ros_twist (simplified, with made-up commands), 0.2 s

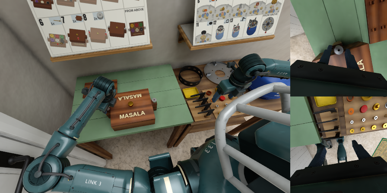R 333 -159 153, 0 0 -100, 4 -100 0, 78. L 427 403 102, 12 21 -97, 85 -53 -1, 40. Base. Camera 77 255 686, 54 -8 -84, -20 -98 -3

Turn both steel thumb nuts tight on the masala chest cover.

right_twist: {linear: {x: 0.065, y: 0.210, z: -0.005}, angular: {x: -0.02, y: 0.02, z: 0.14}}
right_gripper: {position: 0.042}
left_twist: {linear: {x: 0.003, y: 0.008, z: -0.009}, angular: {x: -0.28, y: 0.13, z: 0.00}}
left_gripper: {position: 0.040}
cmd_vel: {linear: {x: 0.000, y: 0.000}, angular: {z: 0.00}}
